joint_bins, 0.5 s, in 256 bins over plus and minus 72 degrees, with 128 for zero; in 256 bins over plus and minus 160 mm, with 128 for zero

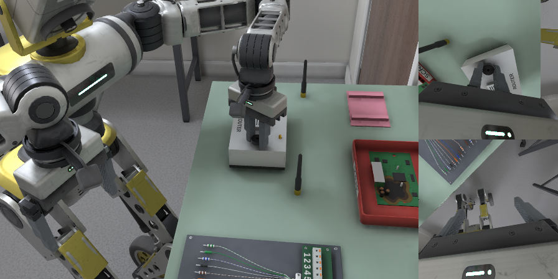R joints 130 60 -95 124 -56 103 -113, 301 -221 213, 0 0 -100, 0 -100 0, 110. L joints 86 52 -77 123 -87 100 153, 362 182 75, 0 0 -100, -99 14 0, 23. Torso joints 288. Base. Camera 733 -459 725, -46 60 -66, 82 56 -7

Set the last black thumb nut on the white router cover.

128 128 128 128 128 128 128 255 126 128 130 128 127 129 68 41 128 128 128 128
